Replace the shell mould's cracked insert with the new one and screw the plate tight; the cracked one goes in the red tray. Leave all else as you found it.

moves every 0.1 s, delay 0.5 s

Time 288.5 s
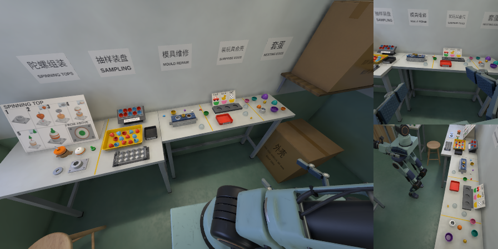C546 R589614302473527592589471535138e575514249 E491546

hold
B501498500
B505494500
B511487500
B516480500
B520475500
B523471500
B526468500
B528466500
B528466499
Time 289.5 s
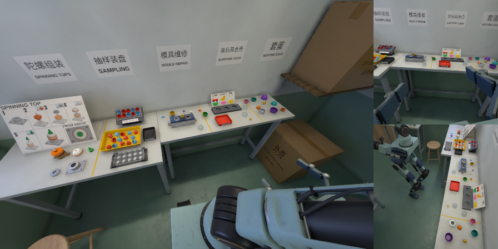C546 R589614302473527592589471535138e574514248 E491546

B527467499
B525469500
B523471500
B520476500
B515482500
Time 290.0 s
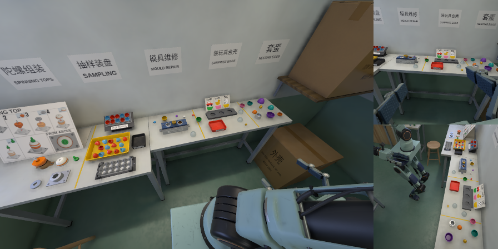C546 R589614302473527592589471535138e573514247 E491546

B510488500
B504494500
hold
hold
hold
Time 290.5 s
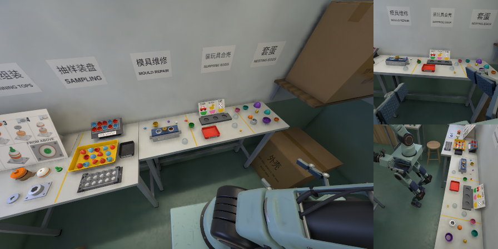C546 R589614302473527592589471535138e574514248 E491546

hold
hold
R495499511497496500497
R490498523494491501493
R485496535490487501500
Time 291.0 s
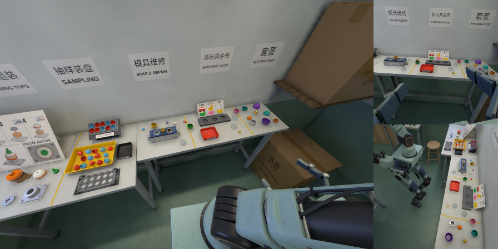C546 R589614302473527592589471535138e575514249 E491546

R481495541488485501495
R474495545487484500500
R470496544487485499495
R466496543487485499500
R462496542486485498494
R459496541486485497500
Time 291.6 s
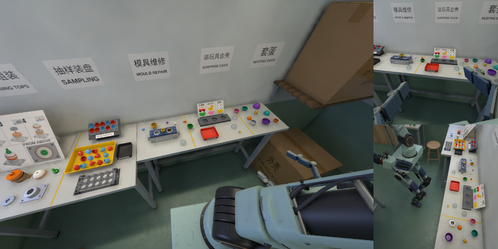C546 R585613311462534586585475547131e571511256 E491546

R455497540486486496493
R453500538486487496500
R451501536486488496493
R450504533485489495500e500503518
R450507531485490494492
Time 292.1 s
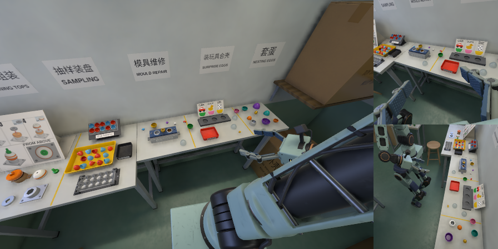C546 R568611335440554559566491575116e558506270 E491546

R450509530485491492500
R449512528486493491490
R448514527487496489500
R447515526488499487489
R447516525489501486500
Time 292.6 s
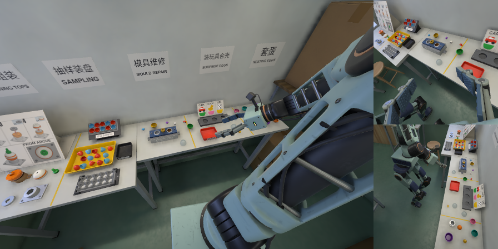C546 R543611355434571525545510589103e553506280 E491546

R448517524491504485487
R449518523494505484500
R448519523496506483486
R448521522500505482500
R449521521503504481491e451519525
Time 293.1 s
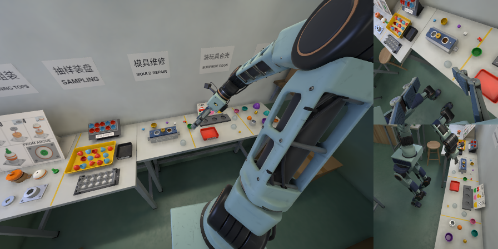C546 R514617371448585496538527588081e552511299 E491546

R448518518506504482500e448519518
R450518516508505483497e447519512
R465520511507509488500e458516506
R483521506505513494500e471510501
R495517503503512498500e482505498
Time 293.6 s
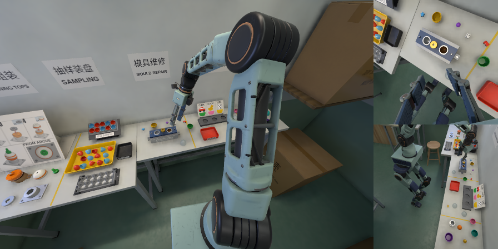C546 R486628384475596489553523582059e533520319 E491546

R499509500501508500500e491501498
R501504500
hold
hold
R501500500
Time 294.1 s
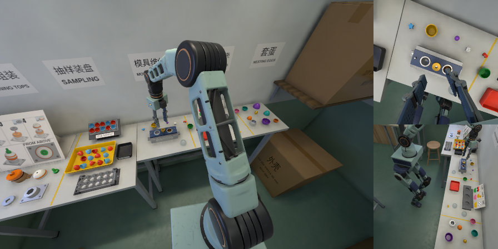C546 R464638391500600499567501574051e509530326 E491546

R501501500500500500497
R500509501e494503500
R500518501500500500495e489507501
R500524502e487510503
R501525502e487510504
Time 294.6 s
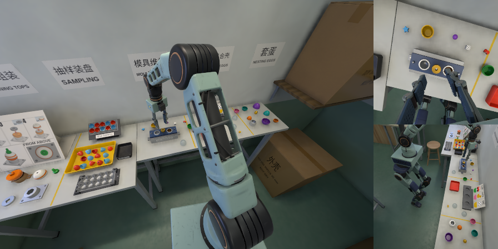C546 R464641391500600500572500569051e506531326 E491546

R500521502e489509503
R500516500e492506502
R500509500e493504500
R501505500
R500502500
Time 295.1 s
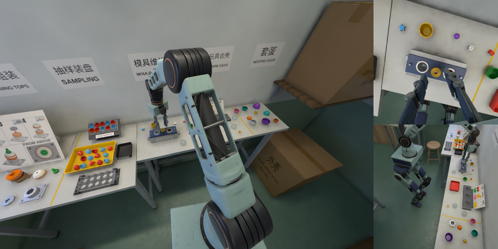C546 R464649392500600500572500569044e503533327 E491546

hold
R500500500500500500474
hold
hold
hold
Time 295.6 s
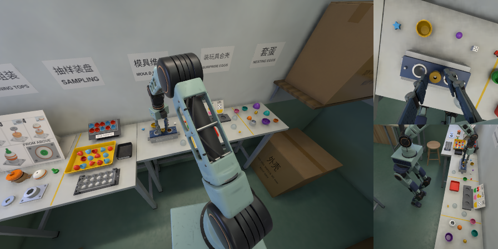C546 R464655392500600500572500570044e498537328 E491546

hold
hold
hold
hold
R500500501501492499500
R500499501501481500500
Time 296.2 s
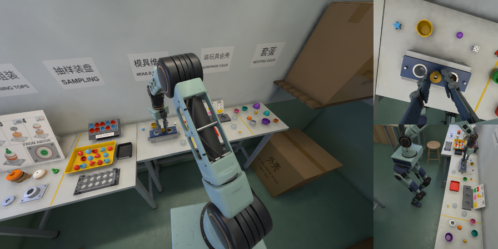C546 R464655392500600500572501570029e498537328 E491546

R500499501500465500500
R500499501500452500500
R500499501500446500500
R500498501500445501500
R500498500500444501500
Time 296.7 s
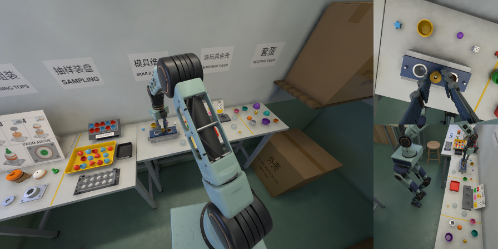C546 R464655392500600500569500573029e498537328 E491546

R500498500500445501500e518502509
R500498500500444501500
R500497500500445501500
R500497500500445501500
R500497500500445501500
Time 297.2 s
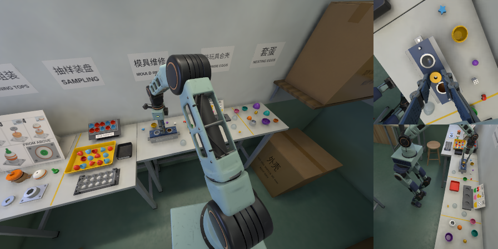C546 R464655392501600500490500599029e504537331 E491546

R500497500500445501500e517506509
R500497500500445501500
R500497500500445501500
R500497500500445501500
R500497500500444501500e516509508
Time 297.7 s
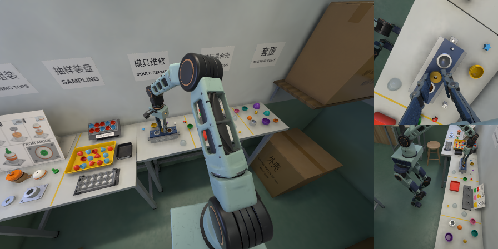C546 R464655392500600500409500541029e512539335 E491546

R500497500500444501500
R500497500500445501500
R500497500500445500500
R501497500500444500500e514511508
R501497501500444500500
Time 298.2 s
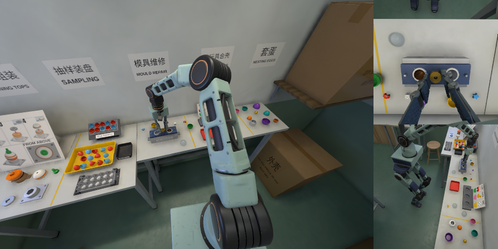C546 R464655392500600500418501443029e520543339 E491546

R501497501500444501500
R500497501500444501500
R500497501500445500500e510512506
R500497501500445500500
R500496501500445500500
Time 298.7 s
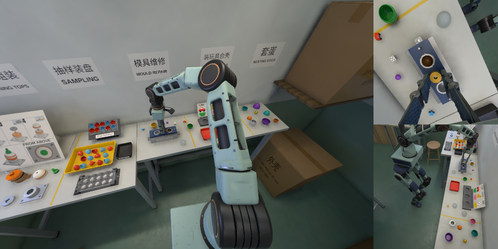C546 R464655392501600500509500400029e527548343 E491546

R500496501501447500500e508510504
R500496501501467500500
hold
hold
hold
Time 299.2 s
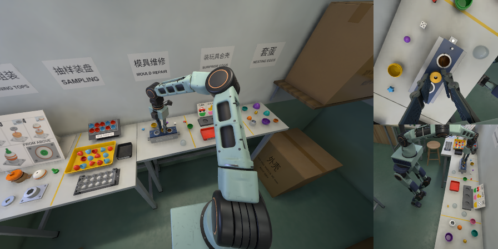C546 R464655392500600500590500457029e533555347 E491546

R500500500500500500500
hold
hold
hold
R500500500500500500500
hold
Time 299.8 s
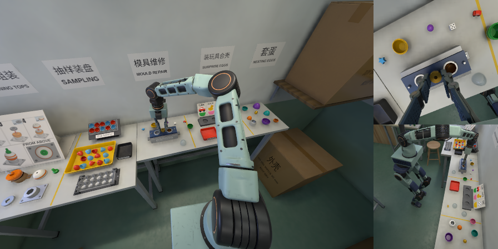C546 R464655392501600500600499507029e535558348 E491546

hold
hold
R500500500500501500510
R500500500500501500509
hold
hold
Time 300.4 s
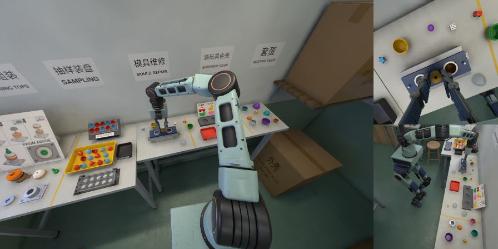C546 R464655392501600500600499508029e535558348 E491546

R500501499500506500500
R500499500500526501500
R499497500500546501500
R499498500500554500500e492488495
R499500500500556499500
R501501500500556499500
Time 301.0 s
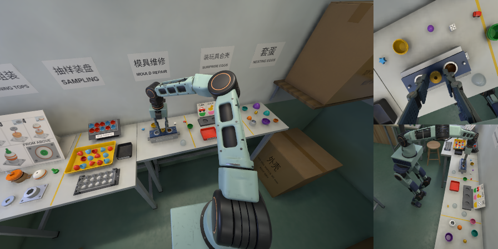C546 R464655392501600500600499507038e535558348 E491546

R500500500500556500500e491489494
R500500499500555500500
R500500500500555500500
R500500500500556500500
R500500500500556500500e490492494
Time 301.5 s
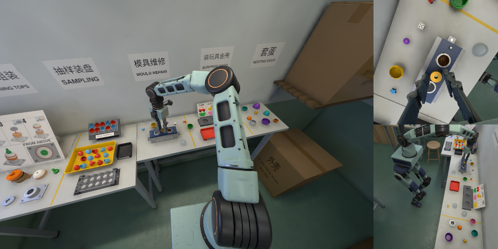C546 R464655392500600500576500435038e531553346 E491546

R500500500500555500500
R500500499499556500500
R500500500500556500500
R500500500500555500500
R500500500500555500500e488493493
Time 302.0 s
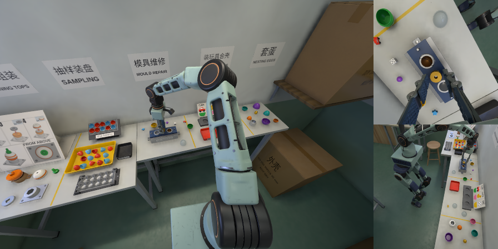C546 R464655392500600500481500402038e525546342 E491546

R500500500500555500500
R501500500500556500500
R500500500500556500500
R500501500500555500500
R500500500500555499500e487497493
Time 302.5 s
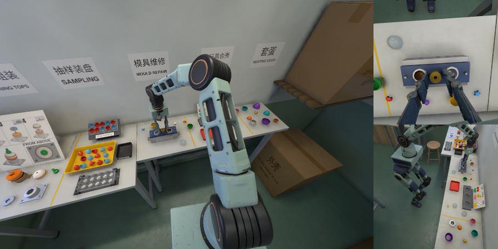C546 R464655392500600500406500467038e518541338 E491546

R500500500500555499500
R500500500500555500500
R500500500500555500500
R501500500500555500500
R500500500500555500500
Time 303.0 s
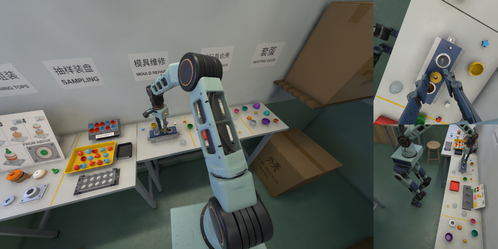C546 R464655392500600500424500565038e510538334 E491546

R500500500500550500500e488499494
R500500500500530499500
hold
R500501500
R500500500500500500483
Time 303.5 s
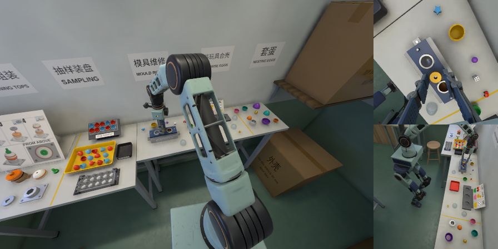C546 R464655392500600500518500598038e502537330 E491546

R500500500
hold
hold
hold
hold
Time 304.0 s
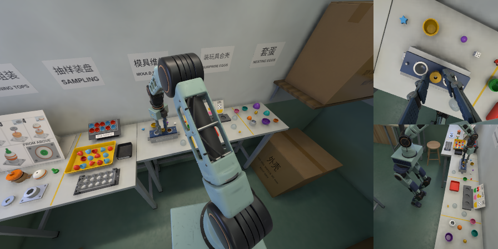C546 R464655392500600500561500579038e499537328 E491546

R500500500500494500492
R500500500500474500500
R500500500500454500500
R500499500500446501500
R500499500500445501500e519501509
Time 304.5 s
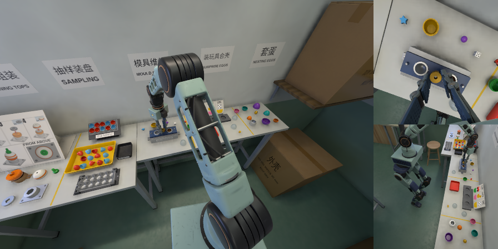C546 R464655392500600500561500579028e499537328 E491546

R500499500500445501500
R500498500500445501500
R500498500500445500500
R500498500500444500500
R500498500500445501500e517505509
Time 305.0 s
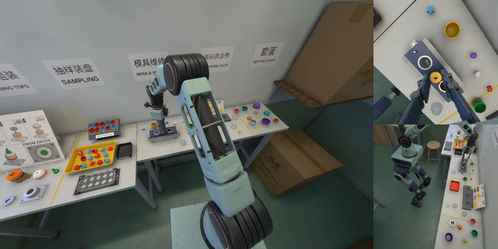C546 R464655392500600500508500600028e503537330 E491546

R500498500499445501500
R500498500499444500500
R500497500500444501500
R500497500500444501500e517507508
R500497500500445500500
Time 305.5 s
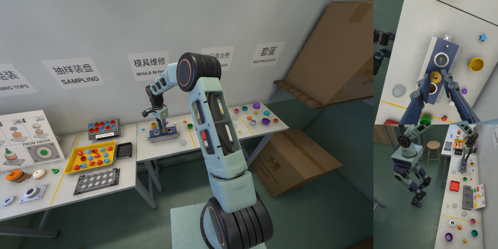C546 R464655392501600501418500557028e511538334 E491546

R500497500500444500500
R500497500500444501500
R500497500500444501500e515509508
R500497500500444500500
R500497500500445500500
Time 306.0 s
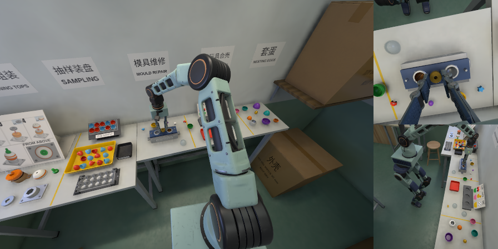C546 R464655392500600500409500459028e519542338 E491546

R500497500500445501500e513511507
R500497500500444501500
R500497500500445500500
R500497501500444500500e511512506
R500497501500444500500
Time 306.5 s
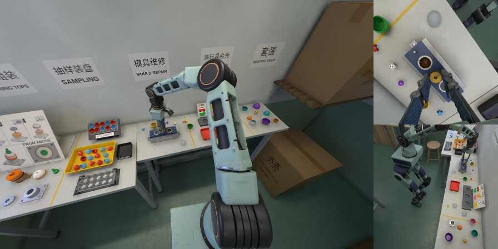C546 R464655392500600500491500400028e526547342 E491546

R500497501500444501500
R500497501501450501500
R500497501501469501500e506507503
hold
hold
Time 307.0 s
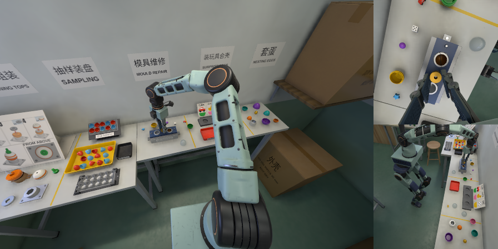C546 R464655392501600500581500441028e532553346 E491546

R500500500500500500500
hold
hold
hold
hold
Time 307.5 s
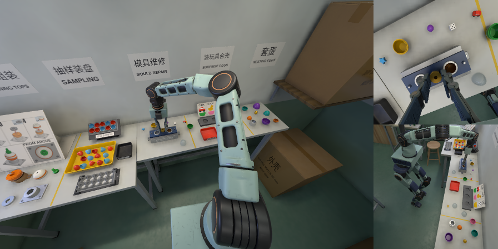C546 R464655392500600500600500507028e535558348 E491546

R500500500500500500500
hold
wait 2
R500500500500501500510
hold
hold
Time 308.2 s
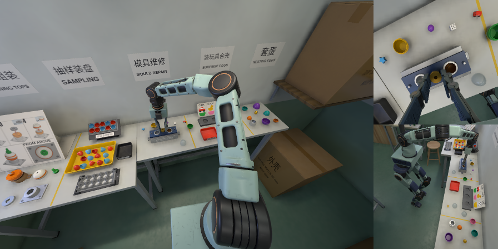C546 R464655392500600500600500508028e535558348 E491546

hold
R500501499500507500500
R500499500500529500500
R499498500500547500500
R499498500500554500500e493489495
R500500500500555500500
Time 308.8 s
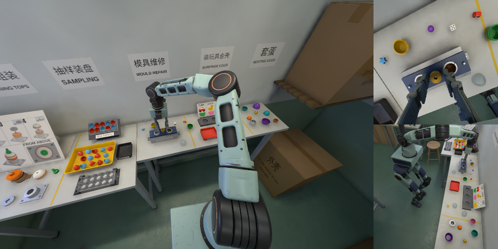C546 R464655392500600500600500507038e535558348 E491546

R501501500500556500500
R500500500500555500500
R500500499499555500500e490490495
R500500500499555500500
R500500500500555500500
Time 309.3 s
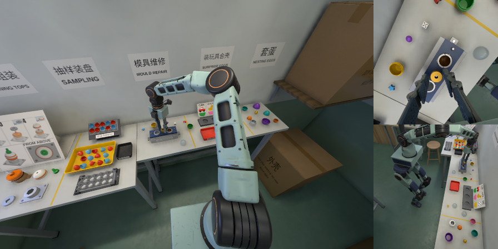C546 R464654392500600500581500441038e532554347 E491546

R500500500500556499500e489491493
R500500500500556499500
R500500500500556500500
R500500500500556500500
R500500500500555500500
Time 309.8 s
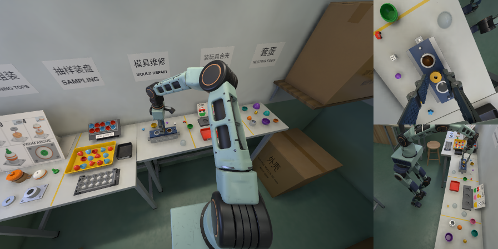C546 R464655392500600500490500400038e527548343 E491546

R500500500500555500500e488493493
R500500499500555500500
R501501500500556500500
R500500500500555500500
R500500500500555500500e487496493
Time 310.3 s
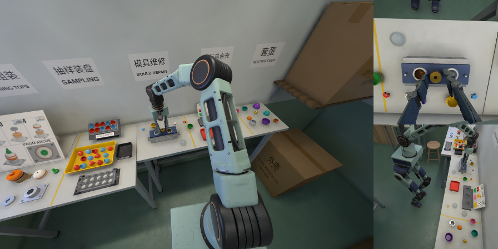C546 R464655392500600500409500459038e520542339 E491546

R500500500500555499500
R500500500500555500500
R500500500500555500500
R501500500500555500500
R500500500500555500500e487498494
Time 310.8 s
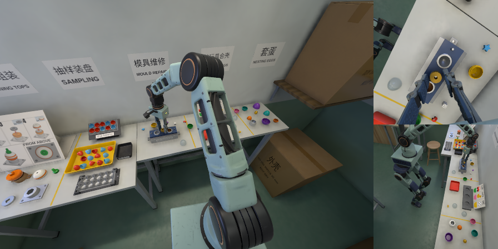C546 R464654392500600500419500558038e512539335 E491546

R500500500500556499500
R500501500500548499500
R499501500500528500500
R500500500
hold
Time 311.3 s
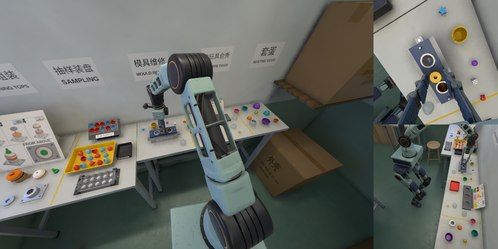C546 R464654392500600500510500600038e504537330 E491546

R500500500500500500483
R500500500
hold
hold
hold
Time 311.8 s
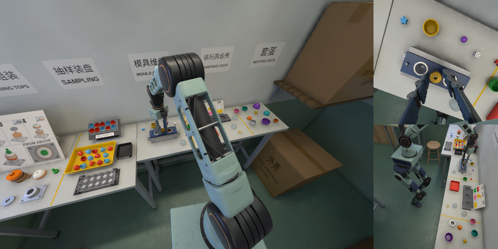C546 R464655392500600500561500579038e499536328 E491546

hold
R500500500500492500491
R500499500500472500500
R500499500500453500500
R500499500500446500500e517501509
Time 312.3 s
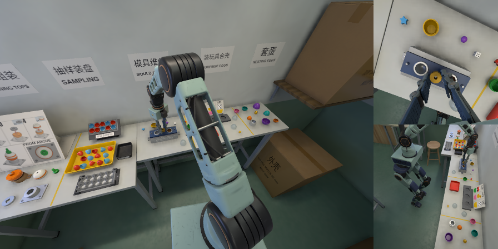C546 R464655392500600500561500579029e499536328 E491546

R500498500500445500500
R500498500500444501500
R500498500500444501500
R500498500500445501500
R500497500500445500500
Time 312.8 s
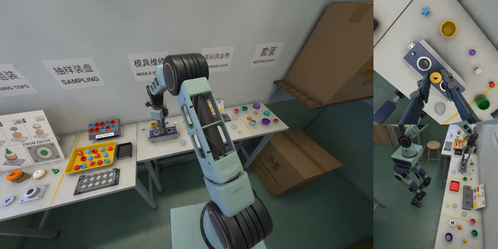C546 R464655392500600500517500599029e502537329 E491546

R500497500500444500500e518506509
R500497500500444501500
R500497500500444501500
R500497500500444500500
R500497500500444500500
